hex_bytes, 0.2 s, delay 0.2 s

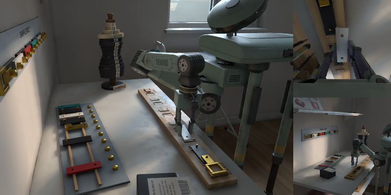R 148 431 783, -1 100 0, -99 -1 -14, 31. Base. Camera 514, 1 37 93, 100 -2 0

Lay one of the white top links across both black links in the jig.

8187D98518058087E6D1C800800800
